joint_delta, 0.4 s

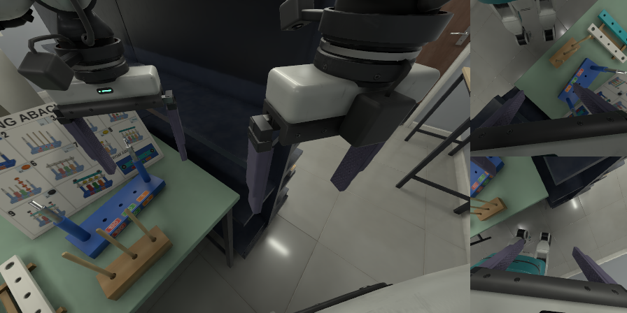R joints -41 135 83 128 -46 92 -99, 265 -151 283, 0 0 -100, 0 -100 0, 128. L joints 118 25 -96 94 -65 94 -111, 433 84 247, 0 0 -100, 0 100 0, 128. Torso joints 340. Base. Head -15 44. Camera 150 -21 493, 69 -19 -70, -27 -96 0

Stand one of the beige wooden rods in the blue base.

R502496501503501500500500 L500497500499500501502500 B511500547
